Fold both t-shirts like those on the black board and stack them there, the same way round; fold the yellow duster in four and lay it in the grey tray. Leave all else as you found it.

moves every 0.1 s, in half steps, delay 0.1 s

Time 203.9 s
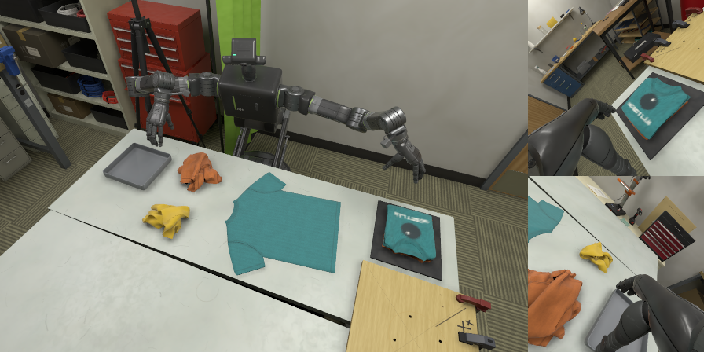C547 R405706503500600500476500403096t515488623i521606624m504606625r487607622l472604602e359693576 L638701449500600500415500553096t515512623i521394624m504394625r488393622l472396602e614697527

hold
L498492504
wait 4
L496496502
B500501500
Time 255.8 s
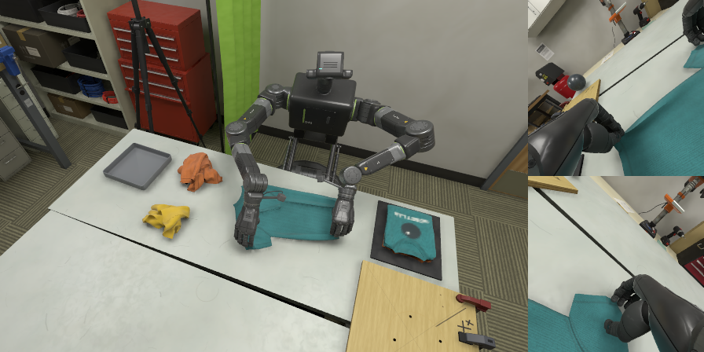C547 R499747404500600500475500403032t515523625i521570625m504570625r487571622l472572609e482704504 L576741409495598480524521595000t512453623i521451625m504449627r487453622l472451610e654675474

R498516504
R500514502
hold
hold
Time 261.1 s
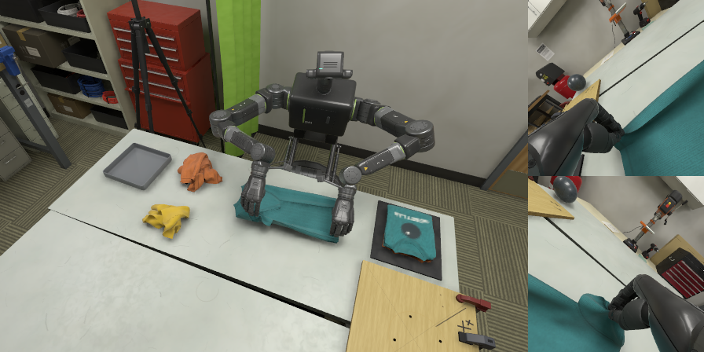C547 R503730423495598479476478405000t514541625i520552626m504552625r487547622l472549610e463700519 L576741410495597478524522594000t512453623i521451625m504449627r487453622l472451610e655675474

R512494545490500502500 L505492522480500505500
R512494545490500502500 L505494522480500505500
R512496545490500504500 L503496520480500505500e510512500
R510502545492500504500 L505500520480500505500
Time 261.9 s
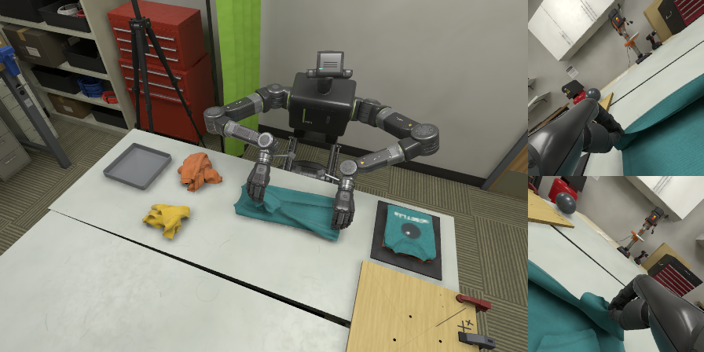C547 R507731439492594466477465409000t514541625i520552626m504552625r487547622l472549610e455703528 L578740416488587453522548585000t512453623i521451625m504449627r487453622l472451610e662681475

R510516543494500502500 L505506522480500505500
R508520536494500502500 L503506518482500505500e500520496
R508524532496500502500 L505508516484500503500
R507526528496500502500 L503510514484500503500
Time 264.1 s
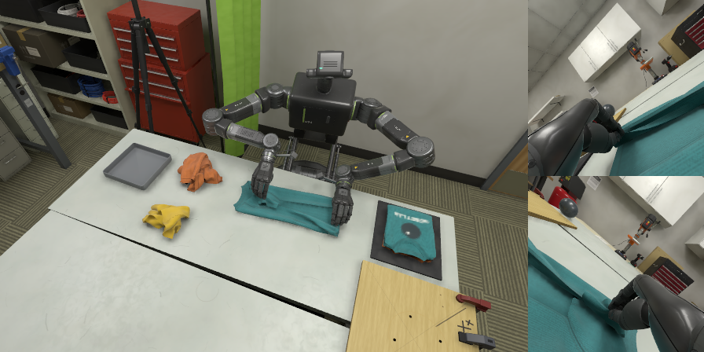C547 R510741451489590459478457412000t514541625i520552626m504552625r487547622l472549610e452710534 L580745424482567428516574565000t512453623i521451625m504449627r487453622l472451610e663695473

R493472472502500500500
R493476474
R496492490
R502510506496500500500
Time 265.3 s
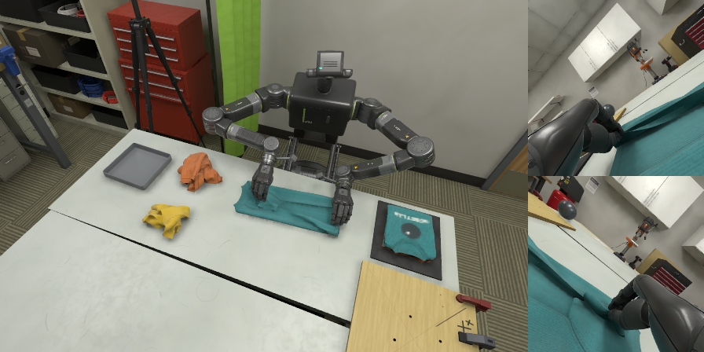C547 R510744451488588454478453414000t514541625i520552626m504552625r487547622l472549610e452706533 L580745424482567428516575565000t512453623i521451625m504449627r487453622l472451610e663695473

R500500502500500500500
hold
hold
Rt504528486i499483492m501493496r500502500l500502500 Lt506478489i498514493m500508495r500498500l500498500
R502494500502500500500t503511495i500499499m500503499r499510501l499508501 L502496504t504494496i500500499m500497499r499490501l499493500
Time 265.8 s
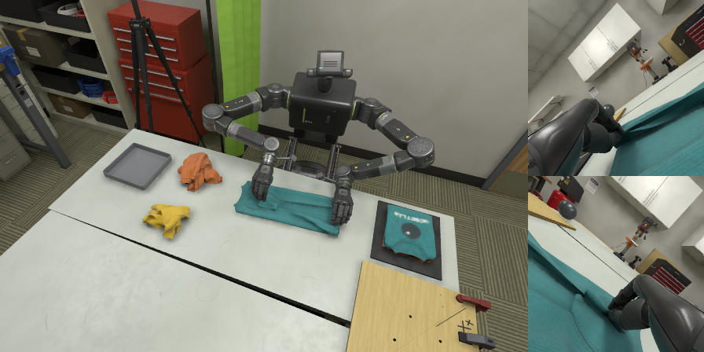C547 R510745452488588454478453415000t514541625i520552626m504552625r487547622l472549610e452703533 L580745424482567428516574565000t512453623i521451625m504449627r487453622l472451610e663696473

Rt501490499i500511499m500514500r499522502l499518500 Lt503515501i501487501m500491498r500486500l499484500
R500494500502500498500t501482501i499517500m500511500r500515500l500521500 L502496504t502523503i499480502m500489500r500485500l500484500
R500496502502500498500t501478501i499516499m500514500r502508499l501514499 Li500486501m500492500r501491499
Rt500488501i500509500m500507500r501505498l501507499 L500496504i499491500m500492500r500492500l501493500
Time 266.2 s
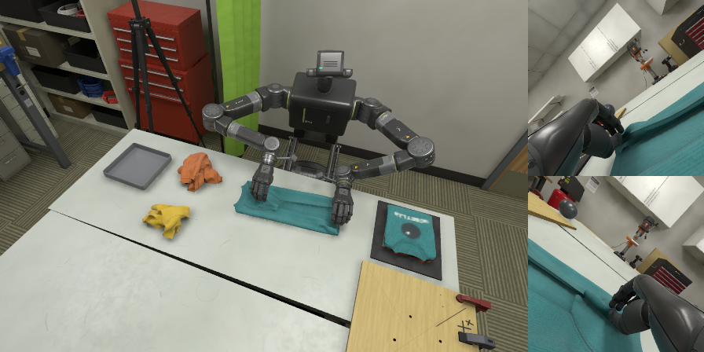C547 R510744451489589455478454414012t515535624i521561625m504563625r486565623l471565610e452703533 L580745424482567428516574565006t514463623i522442626m504441625r487440622l471437610e663696473

R500494502502500500500t500497500m500504500 L500496504
R500494500504500500500 L500496506
R500492498508500498500i500499500 L502494508502500500500
R500492498510500496500 L503494512506500498500
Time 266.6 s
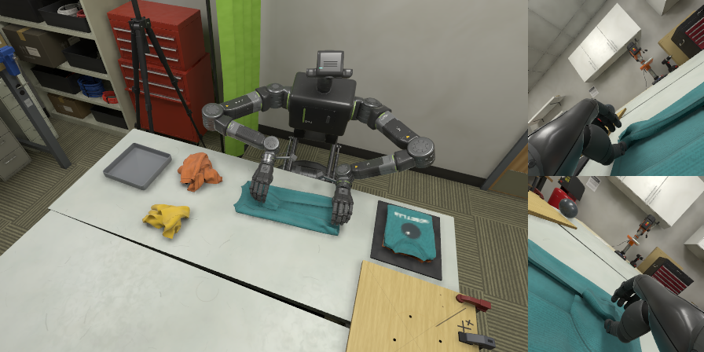C547 R510744451489590457478456413031t515524625i521570625m504570625r487569621l472572609e452702533 L580745425482567428516574565025t515474625i521433626m504433625r487432622l472430610e663695473

R500488498512500497500 L505492514508500498500
R498488498514500497500 L503492516508500498500
R500488496514500497500 L503492516508500498500
R500490496514500497500 L503492516508500498500
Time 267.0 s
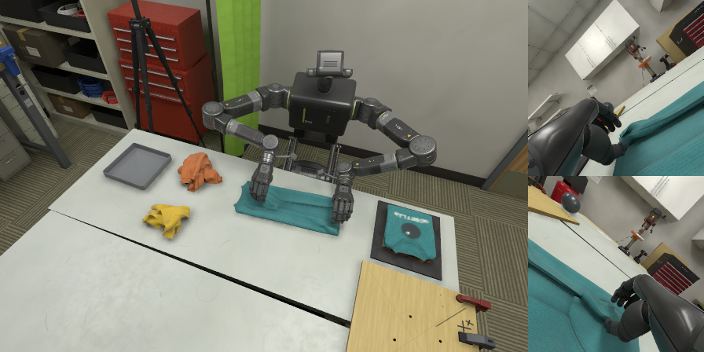C547 R510742451491593465477463410030t515524625i521569625m504570625r487570621l472572609e452700532 L580744427482570431517571568026t515474625i521433626m504433625r487432622l472430610e665694474

R500488496514500497500 L505492516508500498500
R498488498514500497500 L505492516508500496500
R498488498512500497500 L503492516508500496500e502484502
R500488496512500497500 L503490516508500498500e502484504
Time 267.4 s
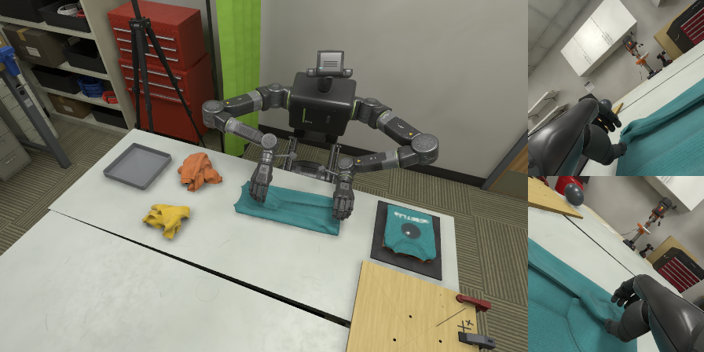C547 R510741450494596474476473407030t515524625i521569625m504570625r487570621l472572609e453697531 L581743430483574435518567572026t515474625i521433626m504433625r487432622l472430610e666692475

R500494492514500497500 L503484514516500497500e506474508
R501498488514500497500 L503476512524500493500e509464510
R499504488514500497500 L503474512530500491500e509456512
R499506486514500497500 L503474512532500492500e511454515
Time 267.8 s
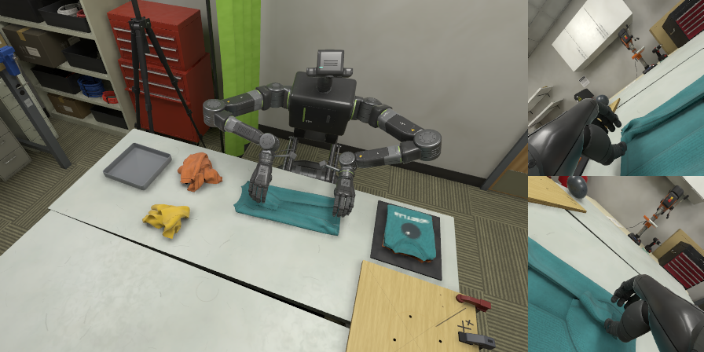C547 R510740449496598483475482405030t515524625i521569625m504570625r487570621l472572609e454695530 L582741433486581443520559578026t515474625i521433626m504433625r487432622l472430610e668687476

R501500484514500497500 L503468512530500493500
R501504486516500497500 L503472514530500493500
R501504486514500497500 L503474514530500493500
R499504488514500497500 L501474512530500493500
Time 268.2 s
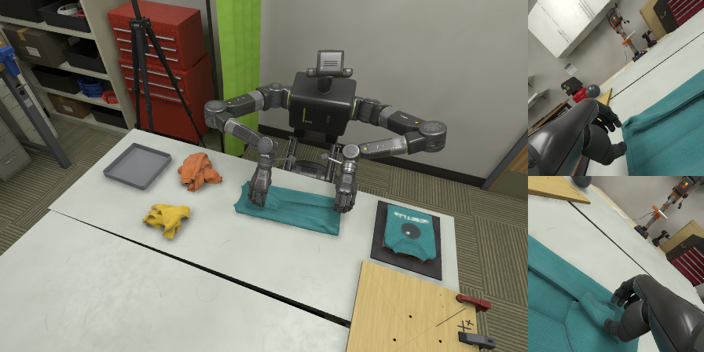C547 R510742446498600493475493403030t515524625i521569625m504570625r487570621l472572609e457694526 L583736436490592461523540589026t515474625i521433626m504433625r487432622l472430610e669679479

R500500494 L502482508520500495500
R500498498
hold
hold
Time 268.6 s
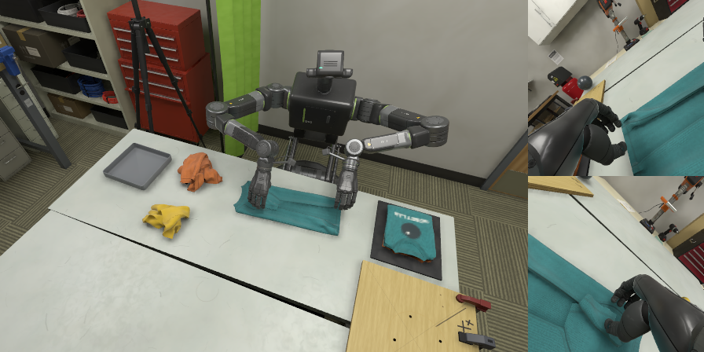C547 R510742445500600500475500403030t515524625i521569625m504570625r487570621l472572609e458694524 L583734438494597475524526594026t515474625i521433626m504433625r487432622l472430610e670675481

hold
R500498502504500500500 L497506484510500496500
R500498502508500498500 L492512464522500495500e473494489
R500496500510500496500 L488516449528498493500e465490486
R500498500510500496500 L490516449528500493500
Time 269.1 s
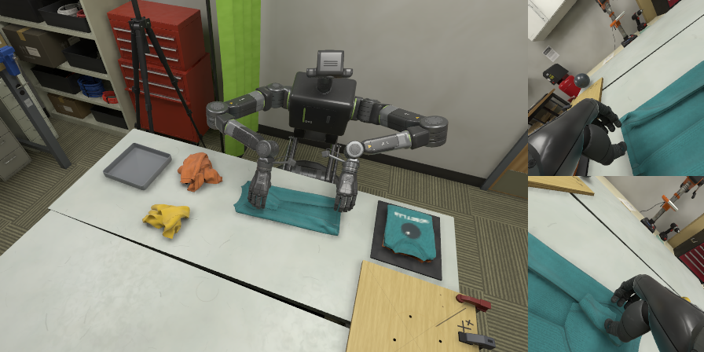C547 R510742445500600502475502403030t515524625i521569625m504570625r487570621l472572609e459693524 L583735435496598481524519595026t515474625i521433626m504433625r487432622l472430610e668674480

R500498500510500498500 L490516449528500493500
R500496500508500498500 L490514449528500493500
R500496500508500498500 L490514451526500493500
R500498500508500496500 L490516455524500495500
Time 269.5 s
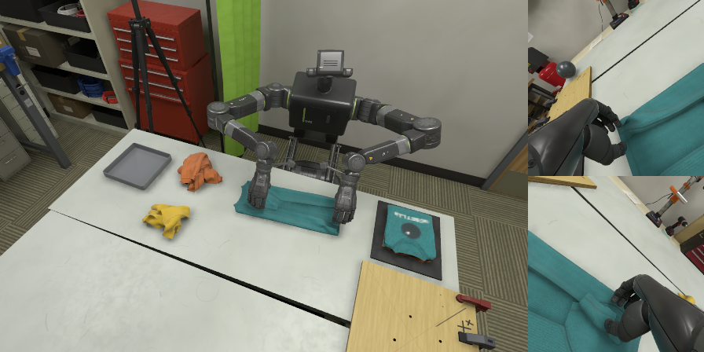C547 R510742444502600509475509404030t515524625i521569625m504570625r487570621l472572609e460693523 L580739425501600501524499597026t515474625i521433626m504433625r487432622l472430610e660674476

R502502502508500498500 L493516470516500497500
R502508504 L499516486510500498500
R502510504504500500500 L500516496
R500510504 L500514498502500500500
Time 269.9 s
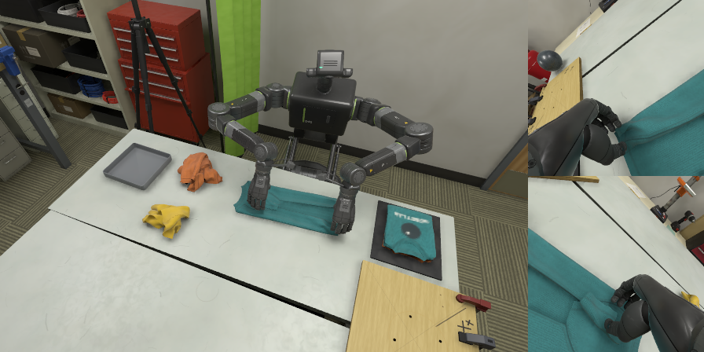C547 R510743445503599514475514404030t515524625i521569625m504570625r487570621l472572609e461693522 L579742419504599515525485596026t515474625i521433626m504433625r487432622l472430610e653677473

R500508504504500498500 L498516496502500498500
R500510504 L500516498e488502495
R504504510e500500500 L502510508e496500496
R505502520 L505502516e508500502
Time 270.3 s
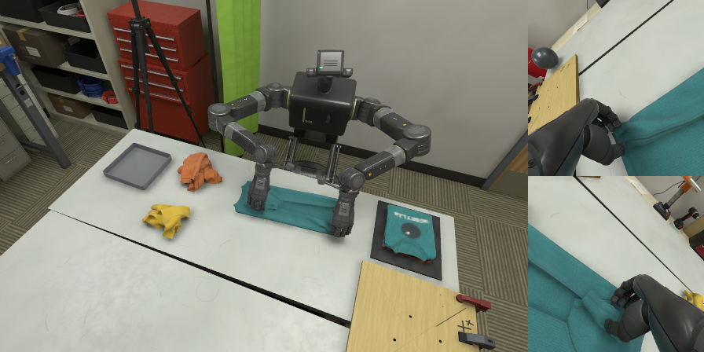C547 R510745445504599516475517405030t515524625i521569625m504570625r487570621l472572609e461694521 L579746418504599516525483595026t515474625i521433626m504433625r487432622l472430610e651679472

R507494524 L505494522e512498505
R507500528 L507498522e508500502
R505500526 L505500522e506498502
R505498524 L505498520
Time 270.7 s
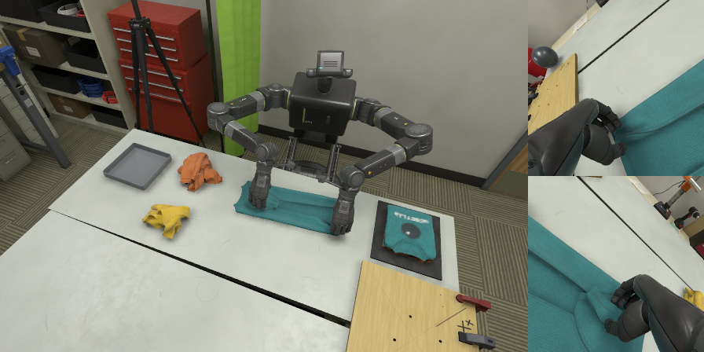C547 R511746449504599516476517404030t515524625i521569625m504570625r487570621l472572609e460694523 L580747421504599516524483596026t515474625i521433626m504433625r487432622l472430610e654678473

R507498524 L505498522
R507498524 L507498522
R507498524 L505498522
R507498524 L505498522
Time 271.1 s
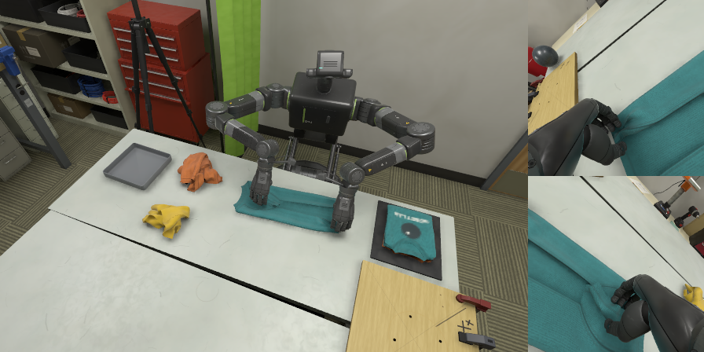C547 R512746454504599516475517405030t515524625i521569625m504570625r487570621l472572609e458693525 L581747425504599516524483596026t515474625i521433626m504433625r487432622l472430610e656677474

R507498524 L505498522
R505498524 L507498522
R505498524 L505498520
R505498524 L503498516
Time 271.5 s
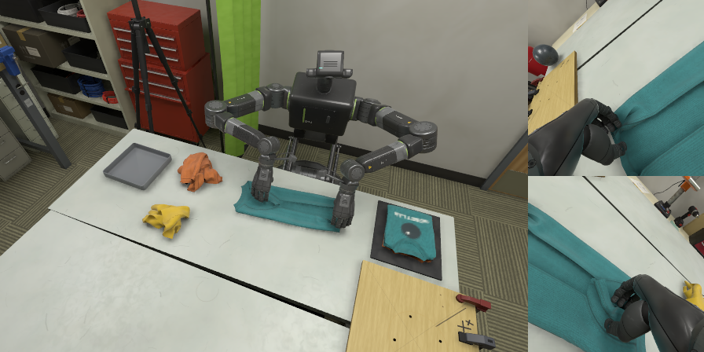C547 R513746458504599516476517404030t515524625i521569625m504570625r487570621l472572609e457694527 L582747429504599516524483596026t515474625i521433626m504433625r487432622l472430610e658677475

R507498524 L503498514
R507498524 L503498512
R505498522 L503498514
R505498522 L503498514
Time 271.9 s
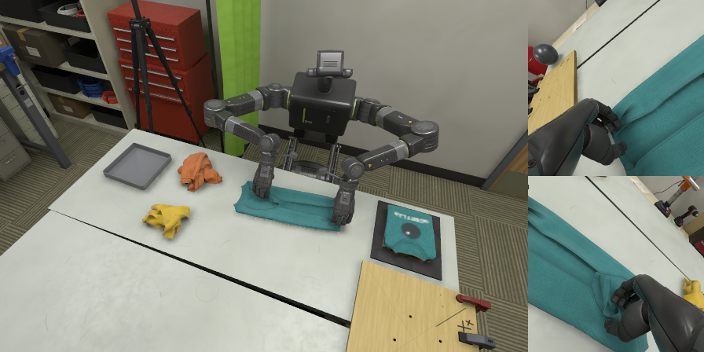C547 R514746463504599516475517405030t515524625i521569625m504570625r487570621l472572609e456694528 L582747432504599516524483596026t515474625i521433626m504433625r487432622l472430610e660677475

R505496522 L503498514
R507496524 L503496514
R503488520498500502500 L501486516498500502500e500488504
R501480516494500502500 L497476516494500502500
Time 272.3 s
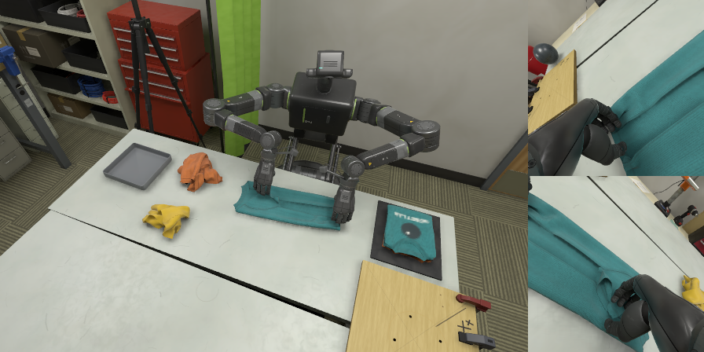C547 R515746467504599516475517405030t515524625i521569625m504570625r487570621l472572609e454693530 L583747434504599516524483596026t515474625i521433626m504433625r487432622l472430610e661677476

R497472512492500502500 L495470518492500502500
R497470512492500502500 L495468518492500502500
R499472512492500502500 L495470518492500502500
R501474512492500502500 L497472516492500502500
